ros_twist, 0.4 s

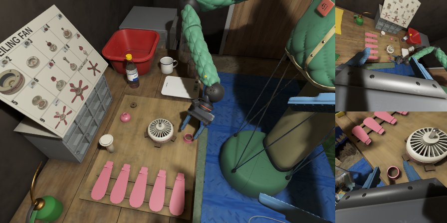R 614 133 73, 55 50 -67, 68 -74 1, 64. L 602 505 598, 52 -61 -60, -49 -79 38, 110. Camera 745 593 792, -5 -63 -77, -100 9 -1

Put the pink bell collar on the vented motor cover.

right_twist: {linear: {x: -0.001, y: 0.001, z: -0.057}, angular: {x: 0.00, y: 0.00, z: 0.00}}
right_gripper: {position: 0.064}
left_twist: {linear: {x: 0.000, y: 0.000, z: 0.000}, angular: {x: 0.00, y: 0.00, z: 0.00}}
left_gripper: {position: 0.110}
